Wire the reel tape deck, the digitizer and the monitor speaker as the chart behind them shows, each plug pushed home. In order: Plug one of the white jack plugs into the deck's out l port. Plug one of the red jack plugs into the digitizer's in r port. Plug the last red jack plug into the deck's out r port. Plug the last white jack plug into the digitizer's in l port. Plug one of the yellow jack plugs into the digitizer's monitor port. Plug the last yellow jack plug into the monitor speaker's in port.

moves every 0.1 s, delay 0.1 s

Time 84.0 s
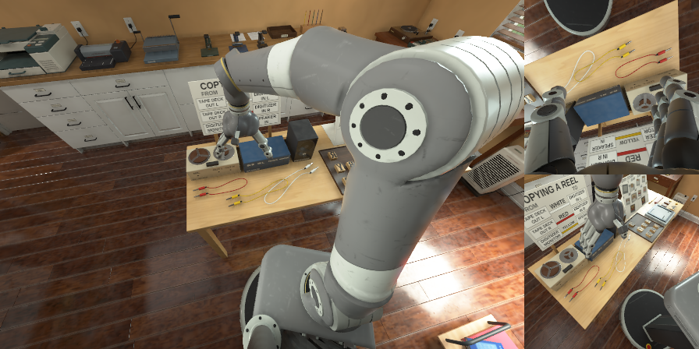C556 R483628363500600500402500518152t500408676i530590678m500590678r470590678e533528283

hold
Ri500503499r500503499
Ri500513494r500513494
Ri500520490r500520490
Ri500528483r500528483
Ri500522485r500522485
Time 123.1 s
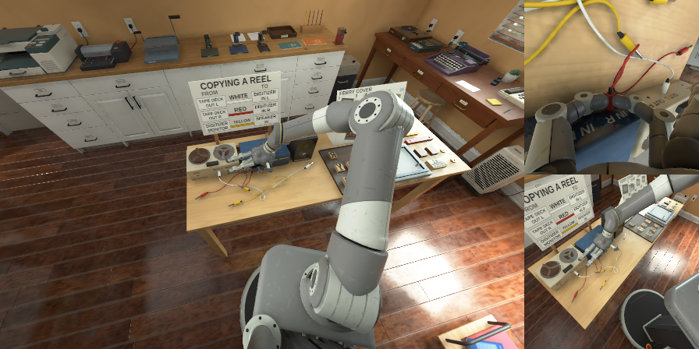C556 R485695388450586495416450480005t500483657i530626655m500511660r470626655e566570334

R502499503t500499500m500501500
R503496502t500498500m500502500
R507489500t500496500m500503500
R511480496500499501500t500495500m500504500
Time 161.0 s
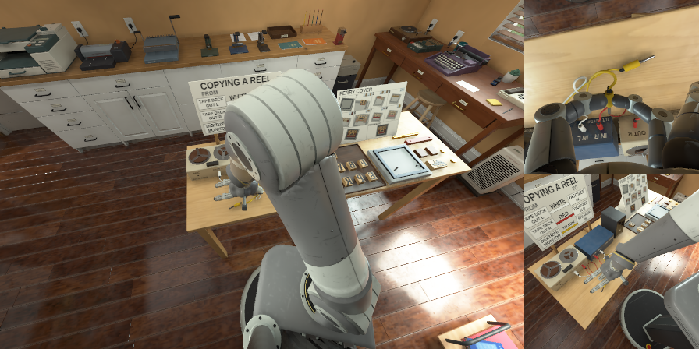C556 R481687352494597525400494499005t500481657i530625656m500510661r470626655e506536288

R528495511499498504500e533495513
R523498510500498504500e529497514
R519501509500498504500e526499515
R518502509500498503500e527501514
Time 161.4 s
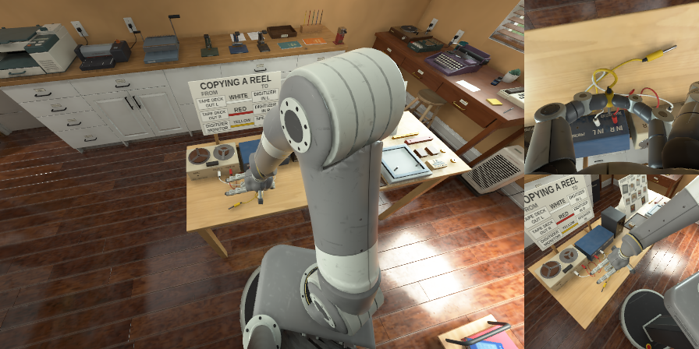C556 R493685357487596524401488496005t500481657i530625656m500510661r470626655e520534293

R519502508500498503500e530502514
R519502508500498504500e531502513
R519503509500498504500e533504513
R519503510500498504500e535505513
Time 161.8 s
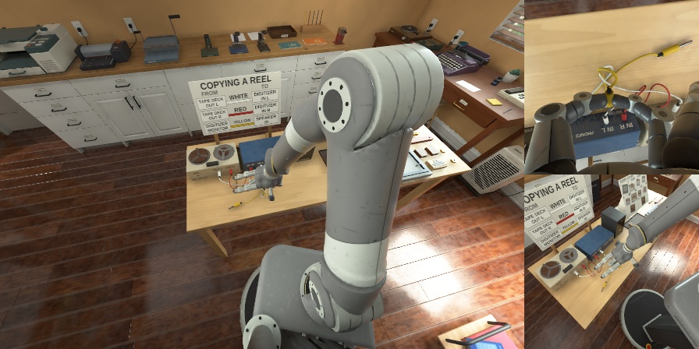C556 R501686360481595524402483492005t500481657i530625656m500510661r470626655e532534299

R520502510500498504500
R520502509501498504500
R519503509501498504500
R520503510500499504500
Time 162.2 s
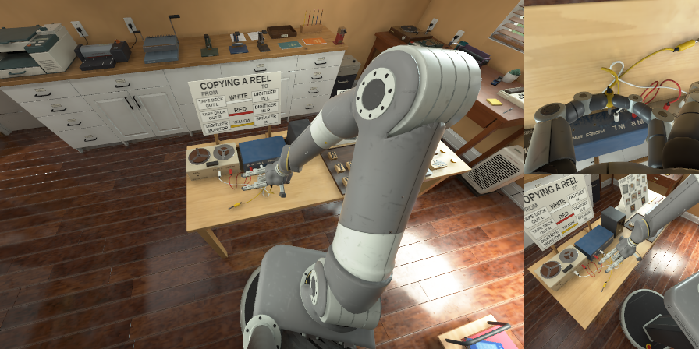C556 R510687364475594524403477489005t500481657i530625656m500510661r470626655e547537303

R524504514500498505500
R529506518501497506500
R531507520501497506500
R529508526501497506500
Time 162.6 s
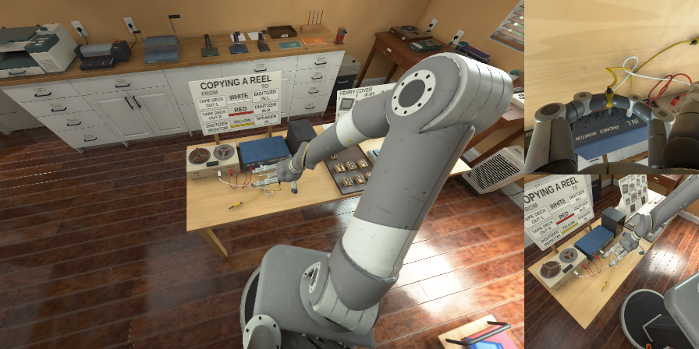C556 R520689371468592523405471486005t500481657i530625656m500510661r470626655e565542307

R525511534501497506500
R517511533501498504500
R506508525
R499504513500500501500
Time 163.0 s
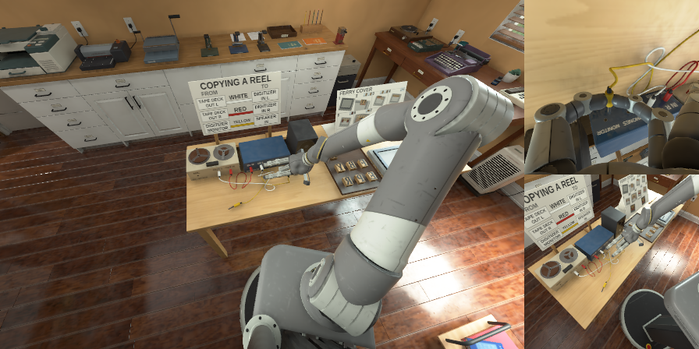C556 R531694383460589523409463481005t500481657i530625656m500510661r470626655e579553312

R499502504
hold
hold
R499499500
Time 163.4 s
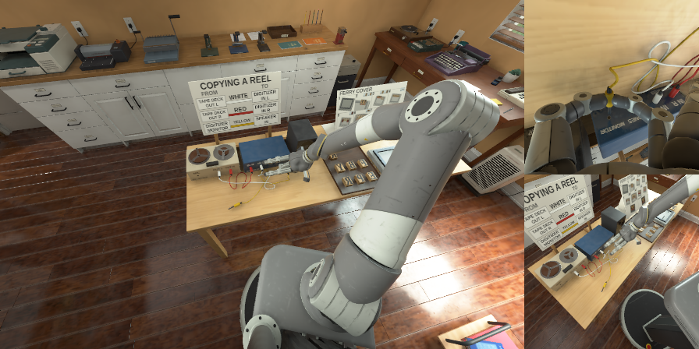C556 R531695387459588523409462481005t500481657i530625656m500510661r470626655e579555315

hold
R500500502
R499500506498500499500
R498500509496499499500
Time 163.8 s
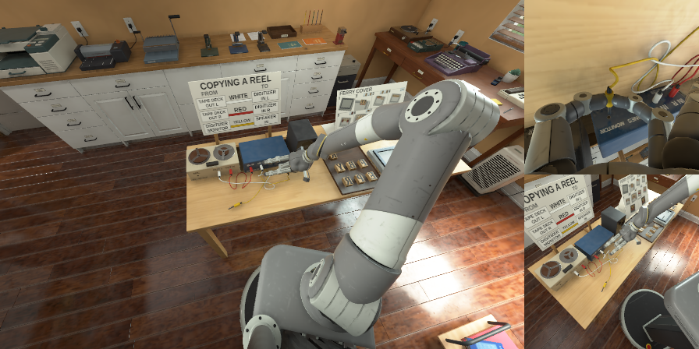C556 R531695388459588523409463481005t500481657i530625656m500510661r470626655e579555315

R498499511497499499500e484500509
R499500509498500499500
R499500506
R499500505
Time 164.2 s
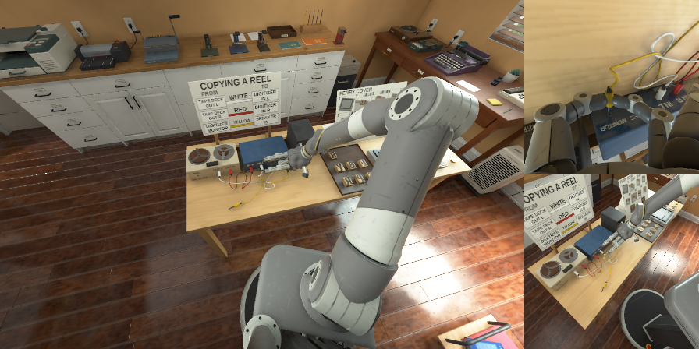C556 R530695392460590518409463482005t500481657i530625656m500510661r470626655e574556319

R498500505
R498500506501500500500
R499500507504500501500
R499500507506500502500
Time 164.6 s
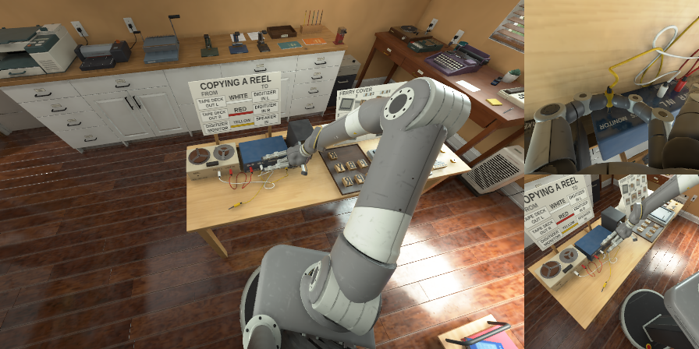C556 R530695394460590519409463482005t500481657i530625656m500510661r470626655e573556320

R499499508507500502500
R498499511507500501500
R498499511505500501500
R498498511
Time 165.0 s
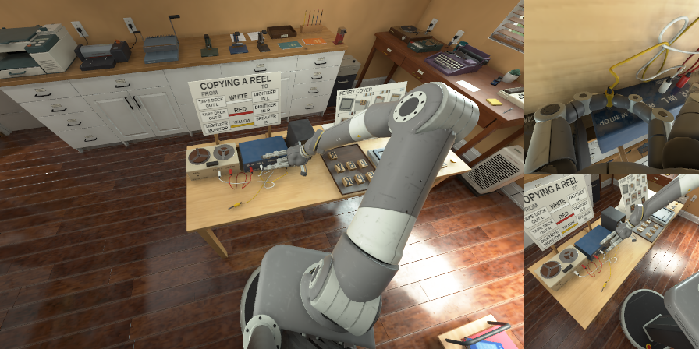C556 R529695397458587526410463479005t500481657i530625656m500510661r470626655e578559320

R498499510
R498499508
hold
hold
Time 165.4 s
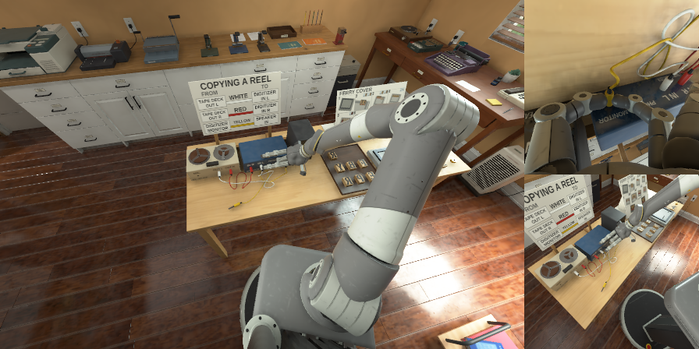C556 R529695399458586528410463478005t500481657i530625656m500510661r470626655e579560320

R500499503t500512493m500480487
R500499501t500503499m500494498
R502500495503497501500t500499500m500501500
R503502489505494501500t500497500m500502500
R504504484505494501500t500496499m500503499
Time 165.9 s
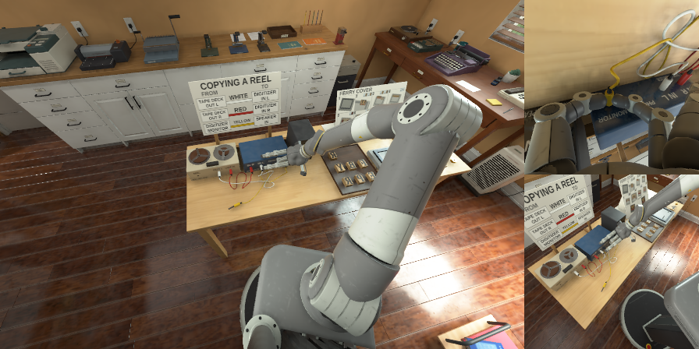C556 R529695398457585529410463476007t500480658i530625656m500511662r470626655e582560319

R504503484504494502500t500495500m500506499
R503501490t500495500m500509499r500499501
R501500497501499501500t500499500m500507499
Rt500502501m500504499
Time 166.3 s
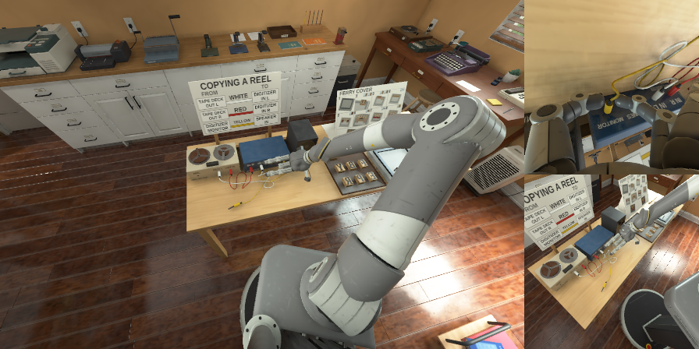C556 R530696392453583530413463467018t500476657i530625656m500517661r470626655e590562315

Rm500500499r500499501
Rt500506501m500496500
R500501499t500506500m500495500
R500501499499499500500
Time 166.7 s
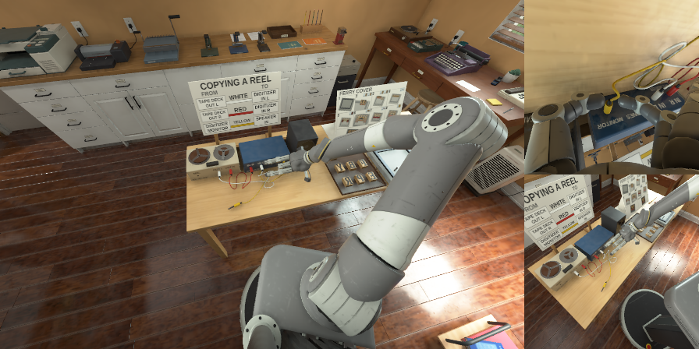C556 R530696392453583531413463467019t500478658i530625656m500520660r470625657e591563314

Rt500504500m500495500
Rt500503500m500495500
Rt500503500m500495500
Rt500499500m500495500
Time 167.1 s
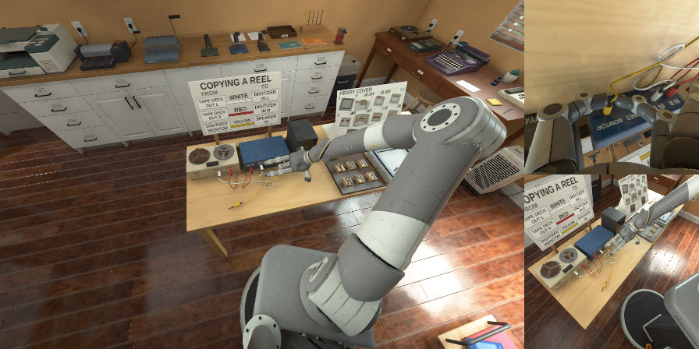C556 R530696392452583530414463466009t500483658i530625656m500515660r470625657e591563315

R499500503m500494499
R499500506m500494499
R499500507t500505497i500497502m500492496r500497502
R499500507t500511494i500494505m500486491r500493506
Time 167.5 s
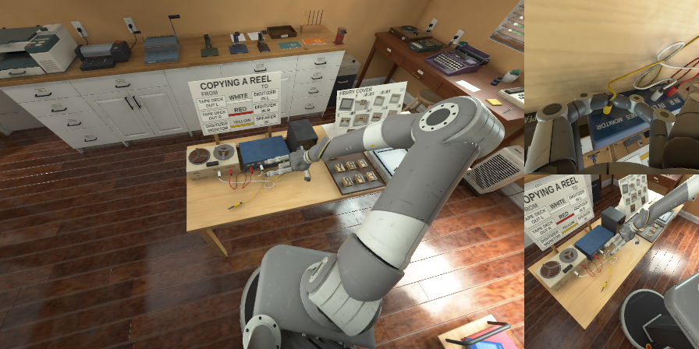C556 R530696393452583530414463466006t500482659i530625656m500511661r470625657e591563315

R499500507t500515492i500493506m500481487r500493506
R498500508i500492506r500492506
R497499509i500492506r500492506
R497498508i500492506r500492506
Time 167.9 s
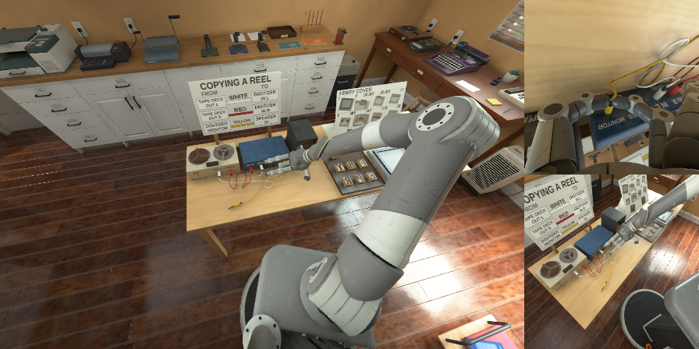C556 R530696395452583530414462467001t500485657i530618663m500510659r470617663e590564317

R497498507i500492505r500492505
Ri500492505r500492505
Ri500492505r500492505
Ri500492505r500492505
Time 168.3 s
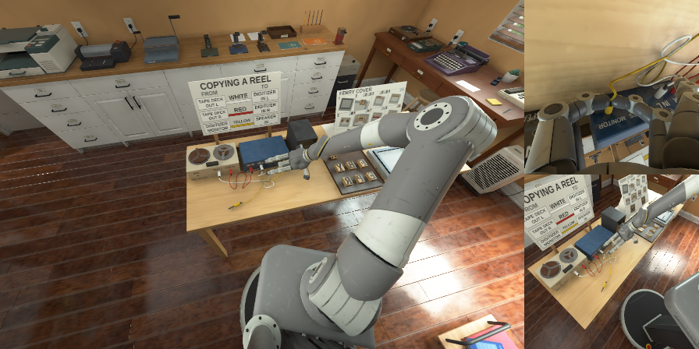C556 R530696396453583530413462467001t500485657i530608669m500510659r470607670e589564317

Ri500492505r500492504
Ri500493503
Ri500497501m500482489r500498501
R498498503t500506496i500507496m500490494r500508496
